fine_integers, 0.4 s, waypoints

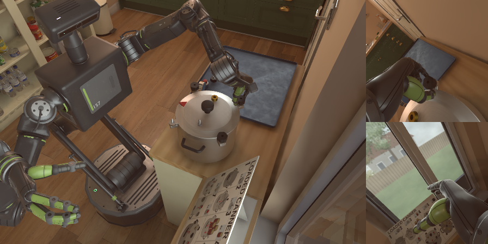R 476 -341 412, 69 68 -25, 72 -66 20, 96, tips 15 -12 123, 21 106 124, 4 106 125, -13 107 122, -28 104 102. L 548 275 194, -1 1 -100, -16 -99 -1, 23, tips 15 -20 125, 15 -73 126, 6 -43 74, -10 -40 66, -21 -39 59. Base. Camera 815 -396 898, -41 50 -77, 80 60 -4
47624,-34128,41197,-19744,-10599,-16734,9600,1496,-1205,12306,2111,10568,12423,395,10636,12531,-1254,10672,12161,-2816,10438,10221,54808,27508,19448,-31248,2459,108,2349,1478,-1996,12468,1476,-7340,12559,649,-4349,7404,-1004,-3993,6563,-2098,-3936,5927,0,0,0

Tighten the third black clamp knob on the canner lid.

47670,-34150,41164,-19743,-10594,-16727,9600,1492,-1200,12307,2112,10562,12425,393,10631,12533,-1256,10666,12164,-2816,10434,10224,54776,27581,19361,-31038,4233,121,331,1549,-3289,12240,1613,-6027,12347,654,-4350,7104,-1004,-4093,6363,-2098,-3936,5727,1,-3,-2
